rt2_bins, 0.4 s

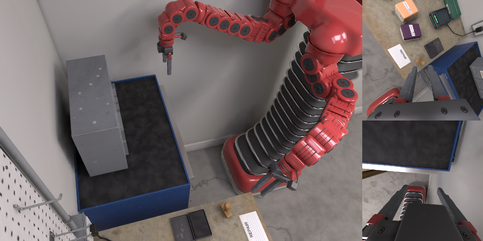R 705 -112 183, 0 0 -100, 0 -100 0, 80. L 546 592 185, 48 4 -88, 82 -39 43, 30. Camera 955 937 1158, -18 -58 -79, -96 27 3

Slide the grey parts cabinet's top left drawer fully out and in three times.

0 128 128 128 128 128 128 0 186 86 139 113 96 138 161
